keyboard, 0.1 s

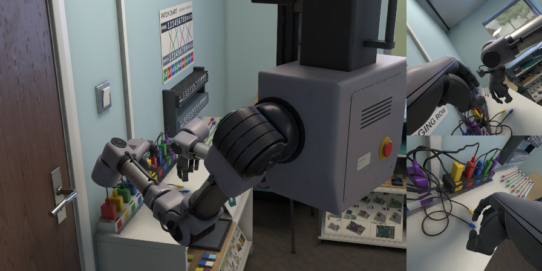R -90 724 1562, -10 99 -12, -16 11 98, 9, tips 15 29 109, 22 63 110, 5 44 74, -11 40 66, -27 37 60. L -174 588 1418, 30 67 68, -26 75 -61, 23, tips 20 -28 124, 22 -66 125, 5 -66 125, -11 -32 67, -26 -32 61. Base. Camera 785, -1 34 94, 100 3 0

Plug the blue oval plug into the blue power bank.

R> d3 f9 w8 i2 e1 l1 L> x1
